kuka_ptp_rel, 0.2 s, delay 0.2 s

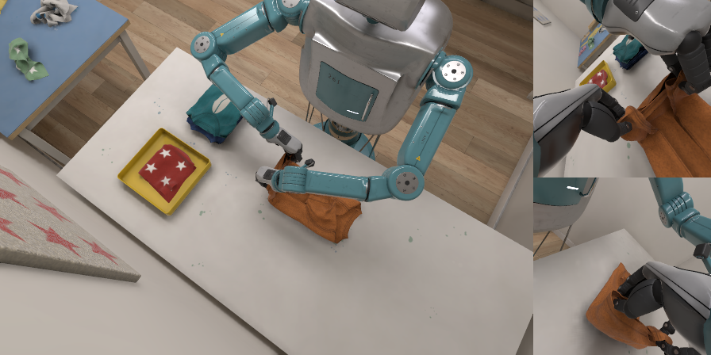R joints 69 44 -77 120 84 -53 -23, 367 -47 121, 0 10 -99, -1 99 10, 0, tips 16 42 123, 20 56 125, 4 55 124. L joints 79 13 -79 79 84 -63 -26, 494 -44 120, 0 8 -100, -7 99 8, 0, tips 16 -41 122, 20 -56 125, 4 -55 125. Torso joints 308. Base. Camera 779 194 1196, -26 -23 -94, -57 82 -5

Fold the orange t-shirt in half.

R: PTP_REL {A1 1.33, A2 -3.05, A3 0.32, A4 -0.57, A5 -0.92, A6 -1.16, A7 3.09}
L: PTP_REL {A1 0.47, A2 2.61, A3 1.22, A4 1.90, A5 1.66, A6 -1.58, A7 -0.96}
